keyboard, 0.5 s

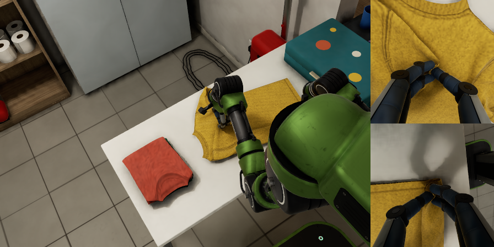R 327 1107 778, 4 99 -12, 33 -13 -93, 0, tips 0 -7 146, 12 4 148, -12 4 147. L 7 1106 786, 4 99 -13, -50 13 86, 0, tips 0 7 146, 12 -4 148, -12 -1 146. Base. Camera 1136, -9 81 58, 99 12 0

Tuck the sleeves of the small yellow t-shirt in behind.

R> a2 f5 w7 i4 j1 L> a1 f4 w2 i4 j1
